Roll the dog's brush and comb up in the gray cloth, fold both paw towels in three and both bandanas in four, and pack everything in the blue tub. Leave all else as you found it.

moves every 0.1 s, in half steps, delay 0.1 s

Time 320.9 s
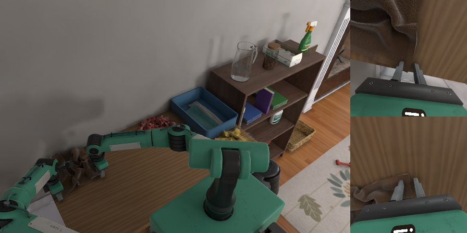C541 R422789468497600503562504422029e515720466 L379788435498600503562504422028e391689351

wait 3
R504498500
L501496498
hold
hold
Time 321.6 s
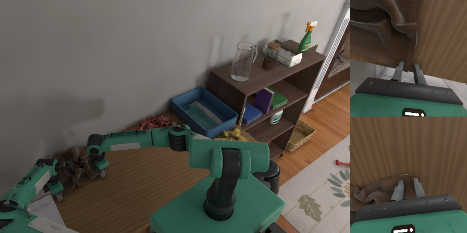C541 R422789469497600503562504422029e516720466 L379788435497600503562504422028e391689351

hold
R503500499 L503500499
R503502499 L503502499
R503504499 L503504499
R503504499 L502504501
R504504500 L504504502
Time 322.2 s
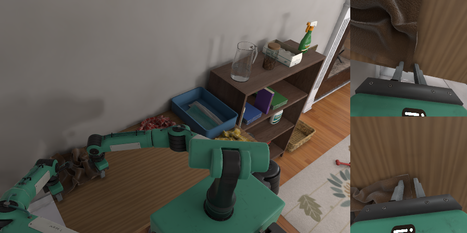C541 R422789469497600503562504422029e515720466 L379789435497600503562504422028e391690351

R504504502 L503504499
L503504499
R503504499
R502504501500500500496 L503506499500500500495
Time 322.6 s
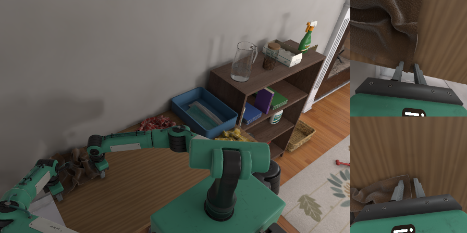C541 R422790469497600504562505422029e515721466 L379789435497600504562505422028e391690351

R501504503 L502506501
R501504503500500500495 L499504502498500499496
R500504504 L499504502
R502504505498500499495 L499506502500500500495
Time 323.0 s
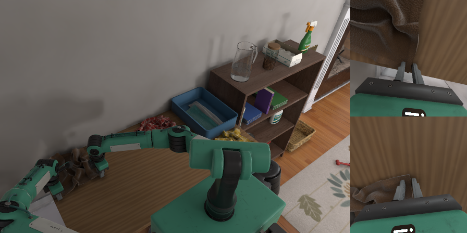C541 R421790469497600504562505422020e515721466 L379789435497600504562505422020e391691351

R500504504 L500506504
R500504504501500498496 L501504503498500499495
R500504504 L498504504
R500504504500500500497 L498504504500500500496
